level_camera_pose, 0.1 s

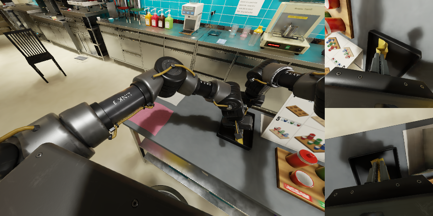R 497 516 451, 29 95 13, 84 -19 -52, 8. L 397 517 293, 55 83 -4, -73 51 45, 2. Base. Head 20 49. Camera 594, 0 75 66, 100 0 0
R624629363529595513584481448008 L599629323555583496427551545002 B500500500 E500500

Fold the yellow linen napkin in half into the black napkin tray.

R622631364528595514584483448005 L597632324552585497425548546000
